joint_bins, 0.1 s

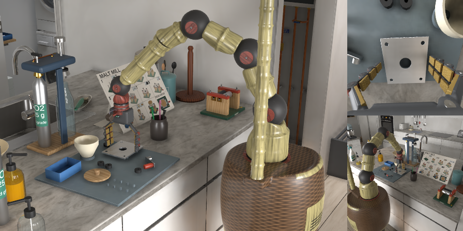R joints -18 23 32 81 0 44 101, 616 186 35, 0 0 -100, 99 11 0, 128. Torso joints 254. Base. Camera -794 1714 990, 56 -75 -36, -80 -60 0

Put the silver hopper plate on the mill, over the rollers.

128 129 129 128 128 126 128 248 128 128 128 128
